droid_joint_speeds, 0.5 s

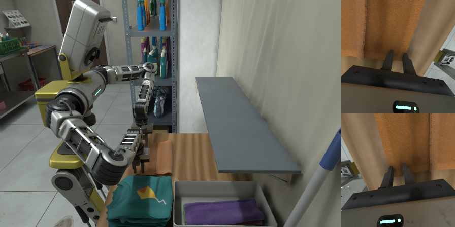R joints 72 43 -105 128 -118 70 -3, 286 -102 846, 0 14 -99, 100 6 1, 25. L joints 88 39 -123 131 -116 60 12, 277 113 846, 1 -11 -99, -100 -5 0, 25. Torso joints 444. Base. Camera 462 -931 1559, -3 89 -45, 100 3 -1

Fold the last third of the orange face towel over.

[0.01, 0.00, 0.01, -0.02, 0.02, -0.01, -0.03, 0.85, 0.01, 0.00, 0.01, -0.02, 0.02, 0.00, -0.03, 0.84, -0.003, 0.000, 0.000, 0.000]
